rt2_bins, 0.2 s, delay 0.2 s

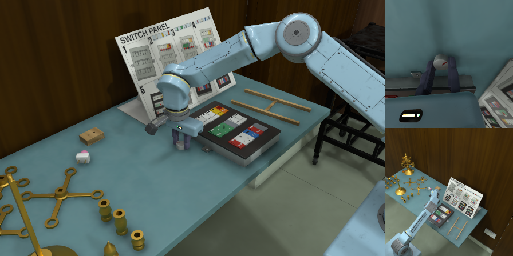R 674 154 836, -1 1 -100, 99 15 -1, 26. Camera 52 750 1475, 57 -60 -57, -73 -69 0

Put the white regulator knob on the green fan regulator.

0 115 102 152 128 128 90 199
